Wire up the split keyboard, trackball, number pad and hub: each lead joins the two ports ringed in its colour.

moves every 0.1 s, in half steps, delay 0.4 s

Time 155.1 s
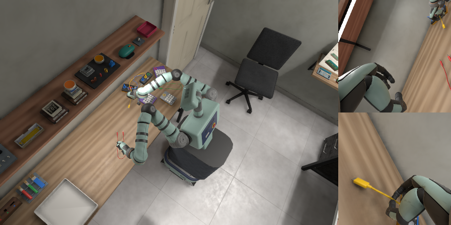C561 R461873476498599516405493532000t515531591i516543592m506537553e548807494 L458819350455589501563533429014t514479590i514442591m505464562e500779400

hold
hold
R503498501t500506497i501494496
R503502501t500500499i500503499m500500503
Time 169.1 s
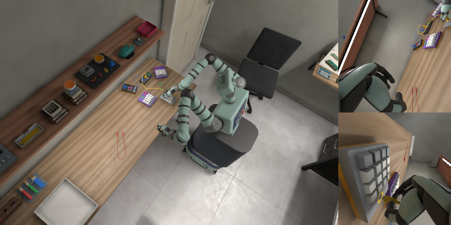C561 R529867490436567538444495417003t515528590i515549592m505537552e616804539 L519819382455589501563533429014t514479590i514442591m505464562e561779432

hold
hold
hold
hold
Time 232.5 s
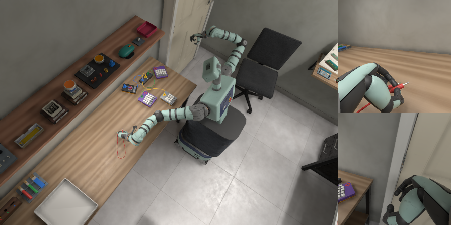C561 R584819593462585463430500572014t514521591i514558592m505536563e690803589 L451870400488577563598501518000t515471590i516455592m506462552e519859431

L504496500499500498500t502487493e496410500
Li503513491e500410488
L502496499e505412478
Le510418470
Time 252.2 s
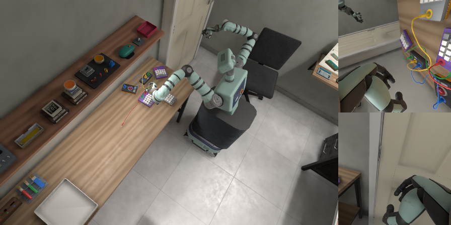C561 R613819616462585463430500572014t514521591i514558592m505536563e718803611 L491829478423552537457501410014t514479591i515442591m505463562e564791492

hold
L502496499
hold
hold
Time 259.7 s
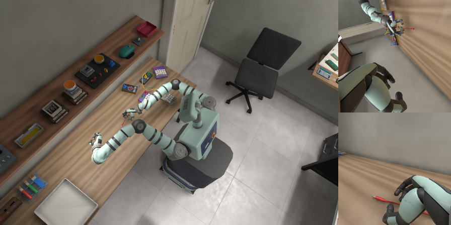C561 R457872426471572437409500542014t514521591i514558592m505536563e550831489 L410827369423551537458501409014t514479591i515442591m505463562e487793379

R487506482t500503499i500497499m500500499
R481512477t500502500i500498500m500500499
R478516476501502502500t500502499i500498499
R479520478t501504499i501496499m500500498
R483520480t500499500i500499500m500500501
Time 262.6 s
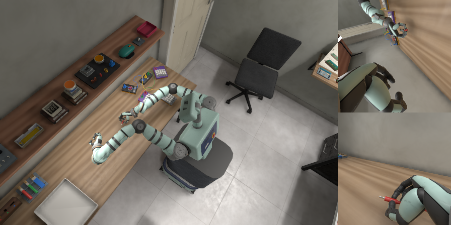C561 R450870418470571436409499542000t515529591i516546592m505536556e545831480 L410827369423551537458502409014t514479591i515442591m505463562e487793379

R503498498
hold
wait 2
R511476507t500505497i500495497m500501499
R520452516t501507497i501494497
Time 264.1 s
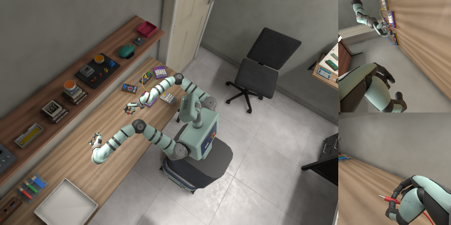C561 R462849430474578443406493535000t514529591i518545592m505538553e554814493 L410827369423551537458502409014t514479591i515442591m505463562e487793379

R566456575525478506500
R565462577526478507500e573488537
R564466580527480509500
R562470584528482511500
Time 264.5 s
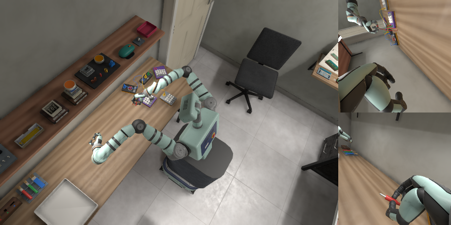C561 R476837444478587455403485520000t514530590i516545591m505538553e569805504 L410827369423551537458502409014t514479591i515442591m505463562e487793379

R560476588528480511500
R556482590528482511500
R555484591531482511500
R550488591532484513500
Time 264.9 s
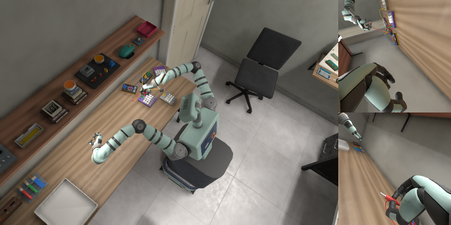C561 R490829462477592469403477501000t514530590i516545591m505537553e586802513 L410827369423551537458501409014t514479591i515442591m505463562e487793379

R546494592530486514500
R541498592532486513500t502513492i503488492
R536502591532488513500t502512493i502489493
R530508590532488513500t501507496i501493496m500501499
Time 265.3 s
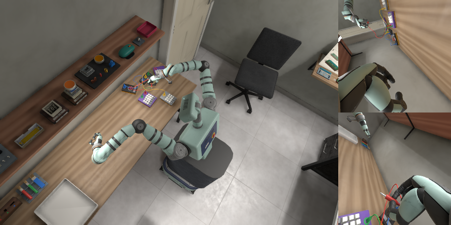C561 R502825482472595487407469482000t514530590i516545591m505537553e603805519 L410827369423551537458501409014t514479591i515442591m505463562e487793379

R526512590535490514500t501507497i501494497e537508498
R521516590536492513500
R517520588535492511500
R510528588535494511500i501494496
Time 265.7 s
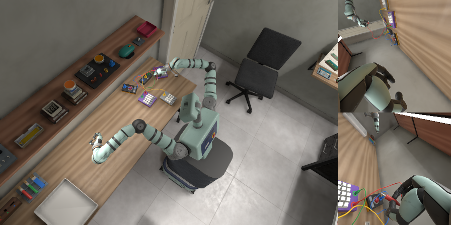C561 R510825503462592505413466465000t514530590i516545591m505537553e617809520 L410827369423551537458501409014t514479591i515442591m505463562e487793379

R506534588537496510500
R500542587536496508500t502508496i502493496
R494548584536496508500t502510495i502492495
R486558580536498508500t502511494i502490494
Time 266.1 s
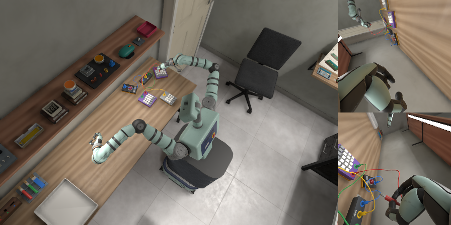C561 R514829524452584525419468450000t514529591i516545592m505538552e625811520 L410827369423551537458501409014t514479591i515442591m505463562e487793379

R482566573532500506500t502513493i500489493
R479574560525500503500t502514492i500488492
R478574544517500501500t503515491i503487491
R482558528510500501500
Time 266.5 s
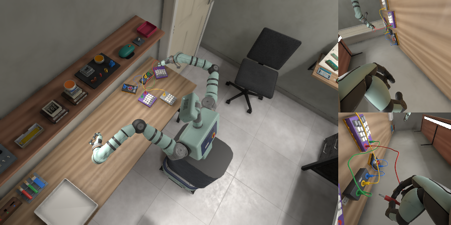C561 R514839544445571544423477440000t515529591i518545592m505538552e625817521 L410827369423551537458501409014t514479591i515442591m505463562e487793379

R489536512e475526502
R496516500t502513492i503488492
Rt501509495i501492495
R501496497t501507497i501494497
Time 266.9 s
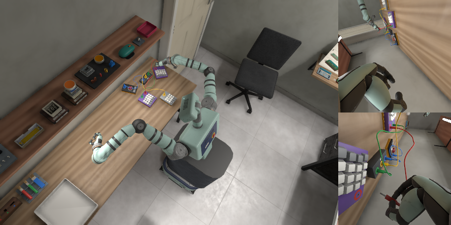C561 R509855559443560556424487436000t514530590i516545592m505538552e619829523 L410827369423551537458501409014t514479591i515442591m505463562e487793379

Ri500494496
hold
hold
hold
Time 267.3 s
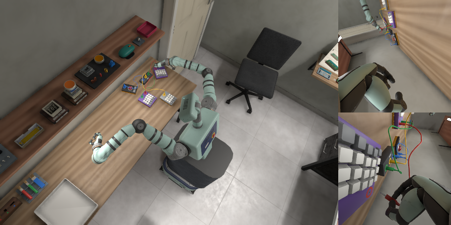C561 R508860561443559557424488436000t515530590i517545592m505538552e617831523 L410827369423551537458501409014t514479591i515442591m505463562e487793379

hold
hold
R497508499507496507500
R491518501513494513500
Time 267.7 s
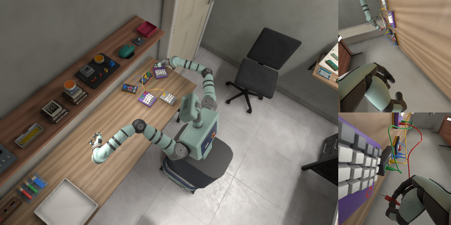C561 R507860561443559557424488436000t514530591i516545592m505538552e617832523 L410827369423551537458501409014t514479591i515442591m505463562e487793379

R492522503510496512500
R498518501505498508500
R502508499
hold
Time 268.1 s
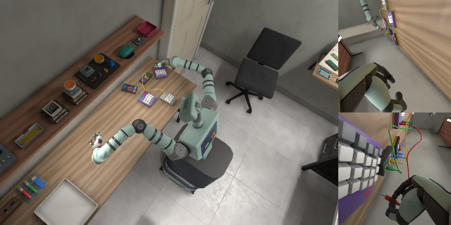C561 R507861561441557557425487435000t514530591i516545592m505538552e617833523 L410827369423551537458501409014t514479591i515442591m505463562e487793379

hold
hold
hold
hold
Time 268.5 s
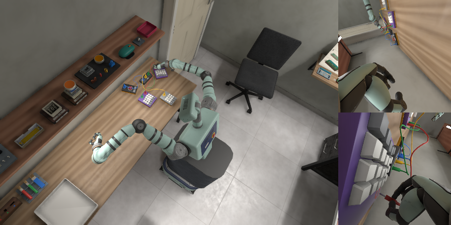C561 R506865562436550558427486433000t514530591i516545592m505538552e616840523 L410827370423551537458501409014t514479591i515442591m505463562e487793379

R501496497
R500494496
hold
R501496497
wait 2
R503500498503498498500
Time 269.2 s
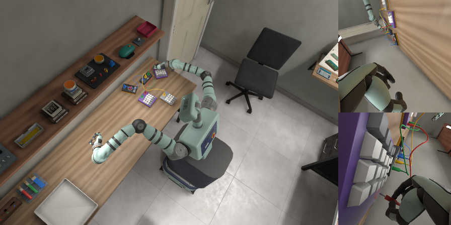C561 R505865562436550559427486433000t514530591i516545592m505538552e616840523 L410827369423551537458501409014t514479591i515442591m505463562e487793379

R504502500506494499500
R503504498
R502504499
R502500499
hold
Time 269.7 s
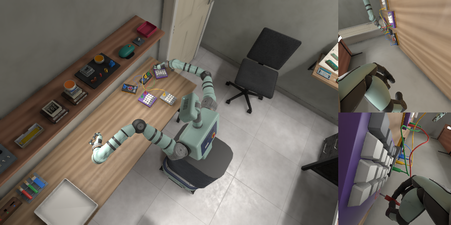C561 R506865561436550559428488432000t514530591i516545592m505538552e616840523 L410827369423551537458501409014t514479591i515442591m505463562e487793379

hold
R504498495
R506500494
R507502493
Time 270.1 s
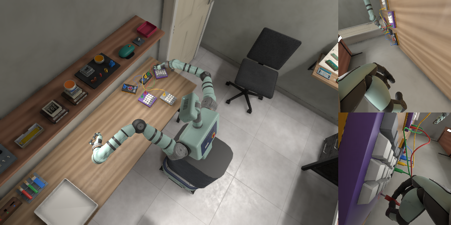C561 R506866562435549558429488430000t514530591i516545592m505538552e616842522 L410827369423551537458501409014t514479591i515442591m505463562e487793379

R507502493
R506504494t502510495i501491495
R503506498t503511494i502490494
R502508499t503513493i501488492
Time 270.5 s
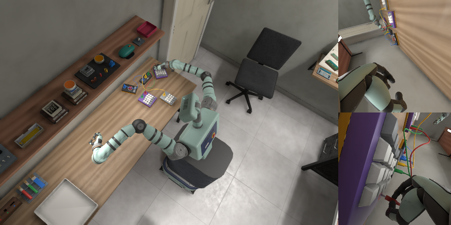C561 R506867561435549558429488431000t514530591i516545592m505538552e617842522 L410827369423551537458501409014t514479591i515442591m505463562e487793379

R503510501t504514492i500486490
R504510500t504515490i502485489
R502512499t504516490i503484489
R500512500
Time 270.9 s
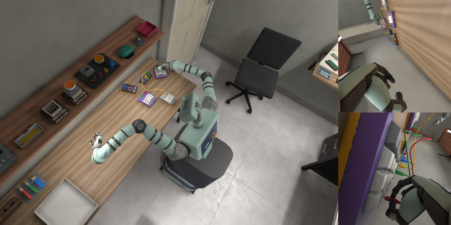C561 R507868560435549558429488430000t514530590i518546592m505538552e618842522 L410827369423551537458501409014t514479591i515442591m505463562e486793379

R503512501t505516491
hold
hold
hold
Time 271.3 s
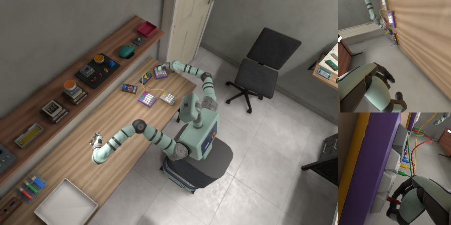C561 R507869560435549558429488431000t513530590i516546592m505538552e618843522 L411827369423551537458501409014t514479591i515442591m505463562e486793379

hold
R502498499t505512494i503487491
R502494499t502504498i501495497
R502494499t500499500i500501500
R502494499
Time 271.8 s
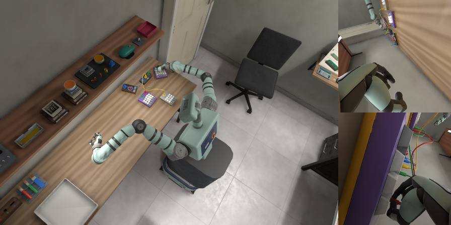C561 R507870560435549558429488431000t513531590i516546592m505538552e618844522 L410827369423551537458501409014t514479591i515442591m505463562e486794379

R502494499t499498500i500502500
R502492499t500497500i500502500
R497488499t499494500i499507499m500499502
R496482500t501494500i499509499m500499505
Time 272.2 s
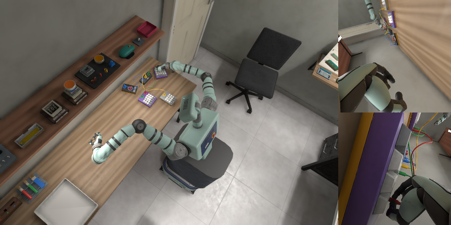C561 R507870560435549558429488431000t513530590i516546592m505538552e618843522 L410827369423551537458501409014t514479591i515442591m505463562e487794379

R496480500t501497500i499506499m500498506
R496480500t502503501i500495500m500499508
R497486499i500495500
Rt501504500i500495500m500500504
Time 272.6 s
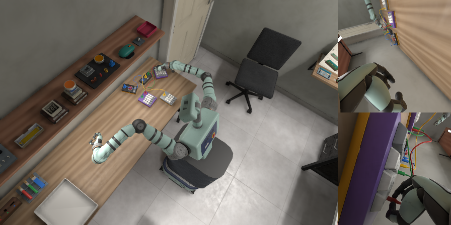C561 R507869561435549558429488431005t513527590i515550592m505538552e618843522 L410827369423551537458501409014t514479591i515442591m505463562e487793379

Rt501503500i501495500
Ri501495500
Ri501495500
Rt500503500i501495500
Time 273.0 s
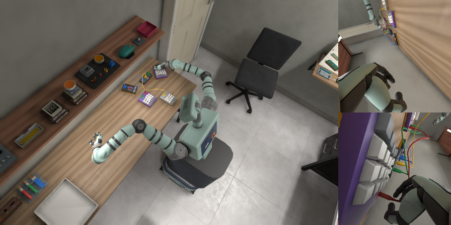C561 R506866561435549558429488431005t514526591i515551592m505536561e616841522 L410827369423551537458501409014t514479591i515442591m505463562e487793379

R499500498t500504500i501495499
R499504498t500504500i501495499
R502508499t500504499i500495498
R502510499t500505500i499500500e492502498
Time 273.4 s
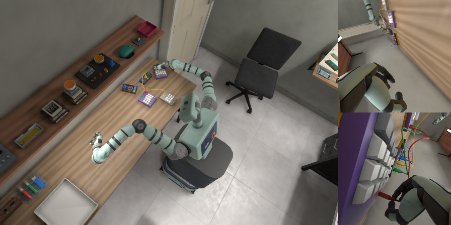C561 R506865561435549558429488431000t515529591i516546592m505536562e616841522 L410827369423551537458501409014t514479591i515442591m505463562e487793379

R502514499e490504499
R502514499
R500514500t502506499
hold
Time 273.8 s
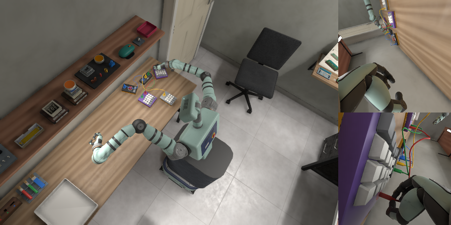C561 R506866561435549558429488430000t514531591i517543592m505536562e616842522 L410827369423551537458501409014t514479591i515442591m505463562e487793379

hold
Rt503506499i500498499
R500504500t505495499i500505499
R500498500t504488498i499511498
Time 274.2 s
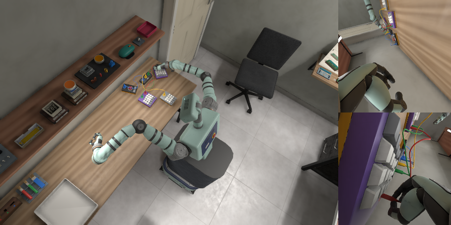C561 R506867561435549558429488431000t511533591i516545593m505536562e616842522 L411827369423551537458501409014t514479591i515442591m505463562e486794379

R499494498t505485499i499513497
R501492497t504487499i499508499
R503492498t501496500i500502500
R503492498t499501500m500501502
R506490494t498504500i500498501
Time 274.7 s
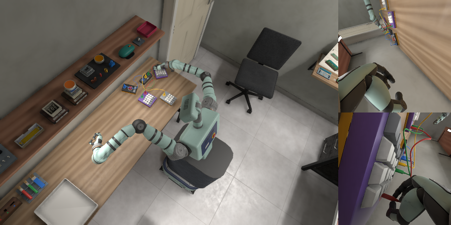C561 R506867561435549558429488431004t514527590i515552591m505536562e616842522 L410827369423551537458501409014t514479591i515442591m505463562e486794379

R515484486
R526476474t499499500i499502500
R539468464m500500499
R546458457
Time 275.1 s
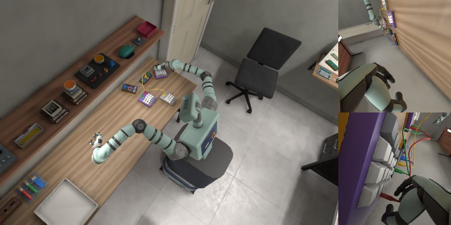C561 R506866561435549558429488430013t515521590i515557591m505537562e616841522 L410827369423551537458501409014t514479591i515442591m505463562e487793379

R551452454i500501500
R544448461
R527450476
R513462487
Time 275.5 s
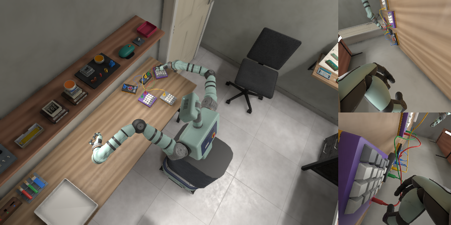C561 R512861555435549558429488431014t514521590i514558591m505537563e624835522 L410827369423551537458501409014t514479591i515442591m505463562e487793379

R506480494
hold
hold
hold
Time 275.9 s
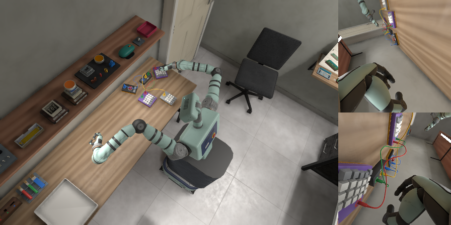C561 R520851548435549558429488431015t514521590i514558591m505537562e634824520 L410827369423551537458501409014t514479591i515442591m505463562e487793379

R504478488499498498500t500501500i500499500
R507456474496496498500t501505499i501495499m500500499
R511444453490488492500t500501500i500499500m500499500e503468493
R515444434482480486500t501505498i501495498m500500499
R518452423479476482500t500500501i500500501m500500501
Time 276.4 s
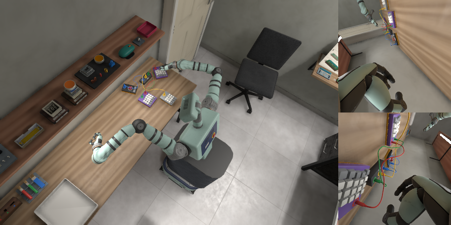C561 R520850548435549558429488430015t514521590i514558591m505537562e635822520 L410827369423551537458501409014t514479591i515442591m505463562e487793379

R519464417480476479500t500501500i500497500m499500500
R520478407481478477500t500498501i500502501m500500501
R521488402484482475500
R522500399489484471500
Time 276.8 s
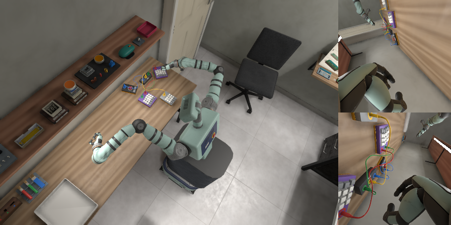C561 R522840538434557548434487426010t514523590i515556591m505537562e637815518 L410827369423551537458501409014t514479591i515442591m505463562e487793379

R521514397494488471500
R518530401497494476500
R516546409501498478500
R513560423503500482500
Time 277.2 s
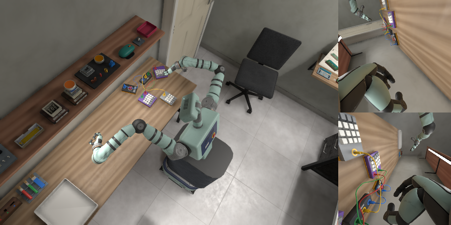C561 R527836518439573530444487418010t515523590i515555591m505537562e637812517 L410827369423551537458501409014t514479591i515442591m505463562e487793379

R512568440503500489500
R510558463501500494500
R505538482
R503516493
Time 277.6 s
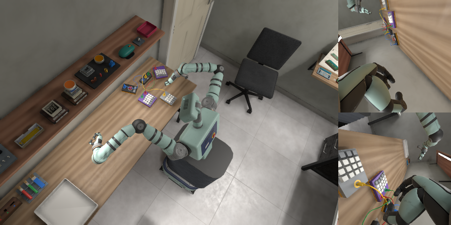C561 R531843497453584526446496416011t515523590i515556591m505537563e634812518 L410827369423551537458501409014t514479591i515442591m505463562e487793379

R502502496
hold
hold
R495510503
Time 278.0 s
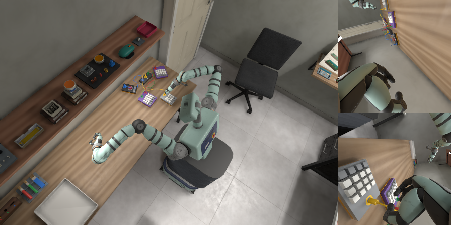C561 R533856489458586527446500416011t515523590i515556591m505537563e632815520 L410827369423551537458501409014t514479591i515442591m505463562e487793379

R491522508t500503499i500497499m500500499
R489524509t500501500i500499500m499500500
R488524507t500503499i500497499m500500499
R488524507t500506498i500495498m500500497
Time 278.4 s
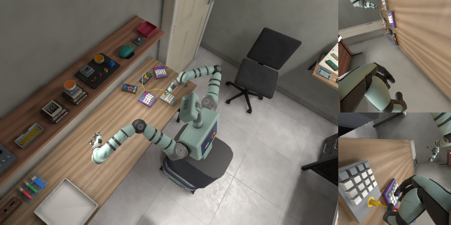C561 R533857488458586527446500416011t515523590i515556591m505537563e632816520 L410827369423551537458501409014t514479591i515442591m505463562e487793379

R490524506t500500501i500500501m500500501
R493518504t500498501m500500501
R495512503t500499502i500499502e488506503
Rt500503500i500495500
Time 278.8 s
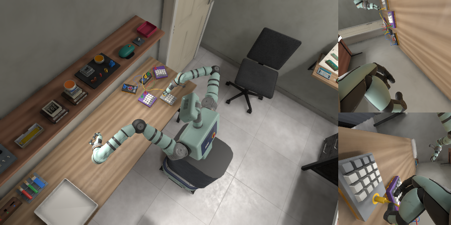C561 R530863491458587527446500416008t515525590i515554591m505537562e629819521 L410827369423551537458501409014t514479591i515442591m505463562e486793379

Rt500504500
Rt500504500i501495500
Rt500503500i501495500
Ri500499500
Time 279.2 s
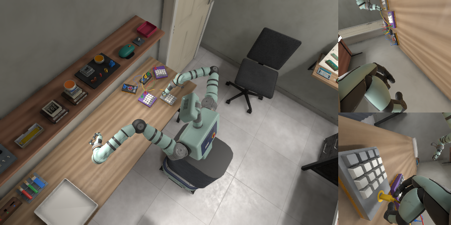C561 R528867492458587527446500416007t515525591i515553592m505537562e627821522 L410827369423551537458501409014t514479591i515442591m505463562e487793379

Rt500500499i500497498
R500502500t500506496i501492495m500500498
R501506497t501510494i502488493m500500497
R501508497t502512494i503487493
R501512497m500500497
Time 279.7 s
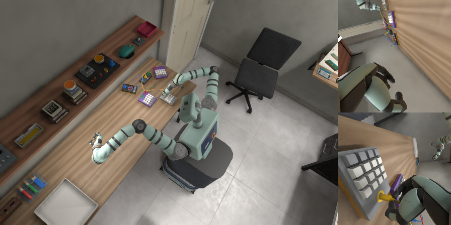C561 R528867491458586527446500416001t515529591i515549593m505537562e627821522 L410827369423551537458501409014t514479591i515442591m505463562e487793379

R501516497
R502514499m500500497
hold
R501514502
